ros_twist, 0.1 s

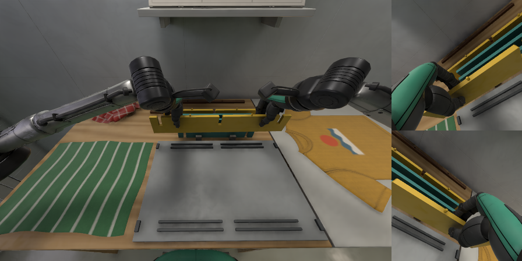R 521 -217 913, 9 2 -100, 100 1 9, 4, tips 16 36 124, 24 54 125, 4 55 125, -10 43 56, -22 42 51. L 513 60 915, 8 1 -100, -100 0 -8, 4, tips 16 -36 124, 23 -55 126, 9 -55 125, -10 -43 56, -22 -42 51. Base. Head 0 31. Camera 193 -1 1199, 70 0 -71, 0 -100 0

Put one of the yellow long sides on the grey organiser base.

right_twist: {linear: {x: 0.002, y: -0.007, z: -0.164}, angular: {x: 0.00, y: 0.00, z: 0.00}}
right_gripper: {position: 0.000}
right_thumb: {thumb_x: 0.000, thumb_y: 0.000, thumb_z: 0.000}
right_index: {index_x: 0.000, index_y: 0.000, index_z: 0.000}
right_middle: {middle_x: 0.000, middle_y: 0.000, middle_z: 0.000}
right_ring: {ring_x: 0.000, ring_y: 0.000, ring_z: 0.000}
right_little: {little_x: 0.000, little_y: 0.000, little_z: 0.000}
left_twist: {linear: {x: -0.014, y: -0.011, z: -0.178}, angular: {x: 0.00, y: 0.00, z: 0.00}}
left_gripper: {position: 0.000}
left_thumb: {thumb_x: 0.000, thumb_y: 0.000, thumb_z: 0.000}
left_index: {index_x: 0.000, index_y: 0.000, index_z: 0.000}
left_middle: {middle_x: 0.000, middle_y: 0.000, middle_z: 0.000}
left_ring: {ring_x: 0.000, ring_y: 0.000, ring_z: 0.000}
left_little: {little_x: 0.000, little_y: 0.000, little_z: 0.000}
cmd_vel: {linear: {x: 0.000, y: 0.000}, angular: {z: 0.00}}
head: {pan: 0.00, tilt: 0.00}
